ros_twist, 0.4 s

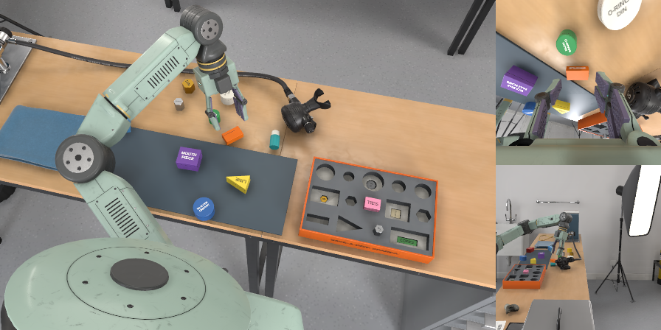R 679 55 67, -26 -24 -93, 68 -74 0, 58. Camera 88 -147 1000, 45 12 -89, 22 -98 -2

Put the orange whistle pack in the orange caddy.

twist: {linear: {x: 0.004, y: 0.008, z: -0.025}, angular: {x: 0.00, y: 0.00, z: 0.02}}
gripper: {position: 0.058}
